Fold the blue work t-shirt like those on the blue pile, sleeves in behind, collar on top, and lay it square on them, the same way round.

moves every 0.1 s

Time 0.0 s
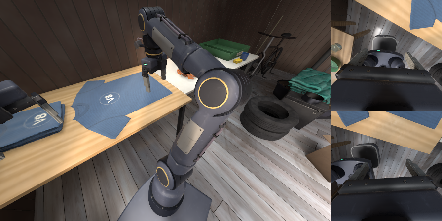C546 R486572363500600500555500584110e527535300 L412562289500600500555500584110e429536219 E443546

R500499499 L500499498
E510500
E534499
R501499498 L501500499 E567499
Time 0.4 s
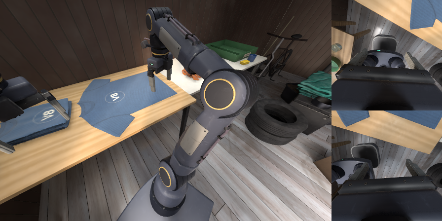C546 R496572363500600500561500579110e532535298 L417562295500600500561500579110e428536224 E447546

E599498
E621498
E628498
E619498
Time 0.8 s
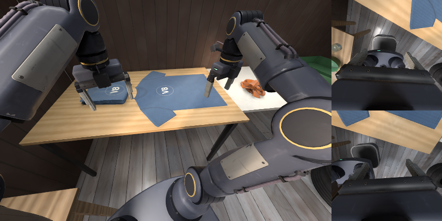C546 R561572346500600500592500539110e560536271 L458562325500600500592500539110e433536258 E476545

E595498
E560499
hold
hold
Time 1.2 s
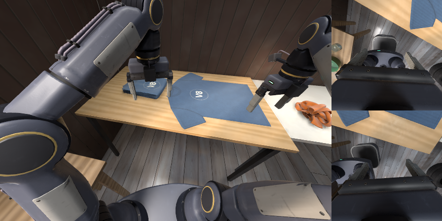C545 R589572325500600500599500514110e568536253 L484563331500600500599500514110e443536273 E492545

hold
hold
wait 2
L499499499
R499495499e500496500 L499495499e500496500
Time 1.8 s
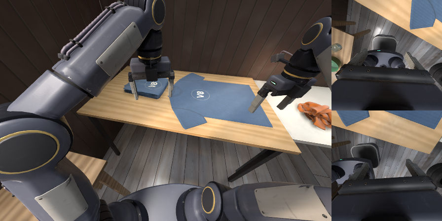C545 R589572324500600500599500513110e568536252 L485562332500600500599500513110e443536274 E492545

R499488499e500489500 L499489499e500489500
R499482499e500483500 L499482498e500482500
R499476498e500480500 L499476498e501480501
R499473498e500480501 L499473499e502480502
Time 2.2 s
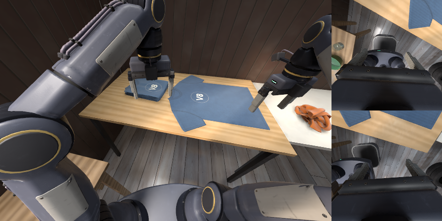C545 R589571324500600500599500513110e568537252 L485561332500600500599500513110e444537274 E492545

R500475499e500479501 L499476499e501480501
R499479499e500480500 L500479499e500479500
R499479499e500479499 L499479498e500479499
R499479498e500480500 L499479498e500480499
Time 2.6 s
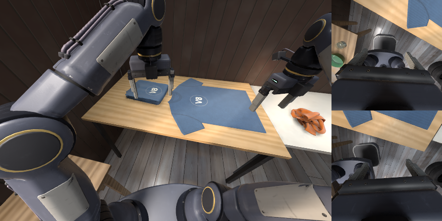C545 R589571324500600500599500513110e568537253 L485561331500600500599500513110e444537274 E492545

R499479498e500480500 L499479499e500480500
R499482499e500480499 L499482499e499480499
R499487499e499481498 L499488499e496480497
hold
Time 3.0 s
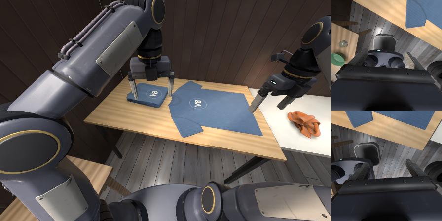C545 R589573324500600500599500513110e568536252 L485563332500600500599500513110e443537274 E492545

L499499498
hold
hold
hold
B501499499
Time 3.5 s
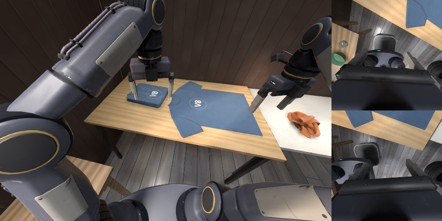C545 R589573324500600500599500513110e568536252 L485562332500600500599500513110e443536274 E492545

B504494495
B510484488
B516474480
B521466474
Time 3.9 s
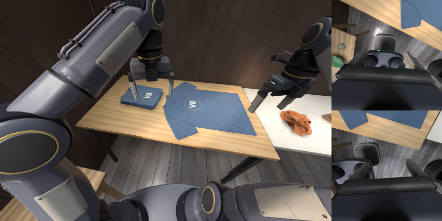C545 R589572324500600500599500513110e567536252 L485562332500600500599500513110e442536272 E492545

B525458468
B529452463
B531448459
B533445457
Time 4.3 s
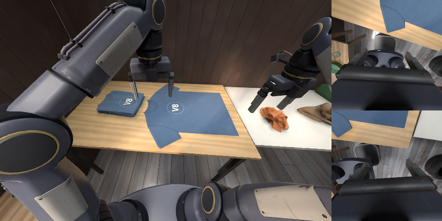C545 R589572324500600500599500513110e566536251 L485563332500600500599500513110e440536270 E492545

B533444457
B532445458
B531448461
B527455466
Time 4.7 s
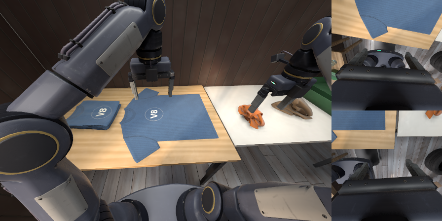C545 R589573324500600499599500513110e565536251 L485563331500600500599500513110e440536271 E492545

B523461470
B519469475
B514478482
B508487490
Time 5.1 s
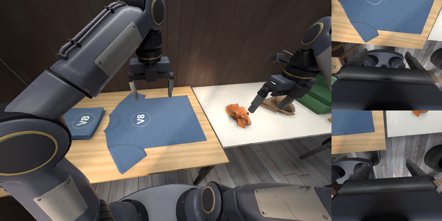C545 R589573324500600500599500513110e567536251 L484562331500600500599500513110e441536272 E492545

hold
hold
hold
hold
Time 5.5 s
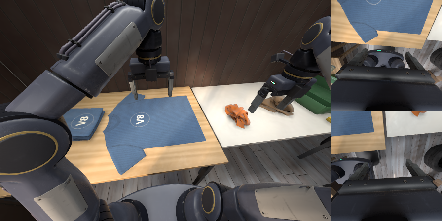C545 R589572324500600500599500513110e568536252 L485562331500600500599500513110e443536274 E492545

hold
hold
hold
E501500
E515505
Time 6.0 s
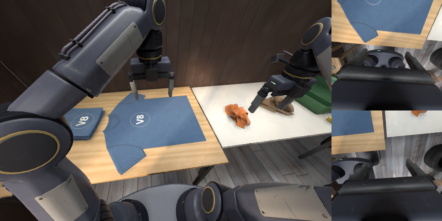C545 R590572324500600500599500512110e568536252 L485562332500600500599500513110e443536274 E492545

E538512
E559518
E561519
E543513
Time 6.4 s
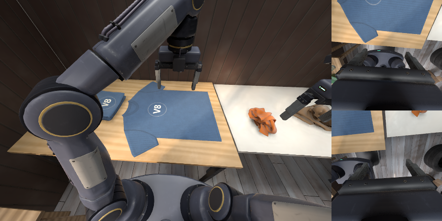C549 R608571301500600500599500490110e571534236 L508561332500600500600500490110e454535285 E505549

hold
hold
hold
hold
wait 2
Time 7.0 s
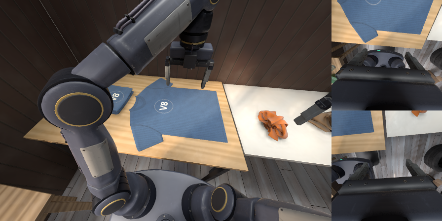C550 R611571296500600500599500485110e571534232 L513561332500600500599500485110e457534288 E508550

R497502504500498500460 L491502502500502500460
R495505510500495500460 L483505506500505500460
R494506514500493500460 L478507510500507500460
R493507515500492500460 L475508511500508500460
